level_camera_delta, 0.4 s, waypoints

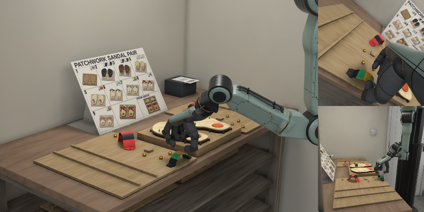R 77 619 1539, -3 100 2, -75 -4 66, 22, tips 22 28 129, 22 85 130, 8 52 89, -13 48 80. Base. Camera 673, 0 29 96, 100 -1 0

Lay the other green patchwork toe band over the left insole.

R500525501500500500501t500499500i500501500m500500500r500500500 B500500500
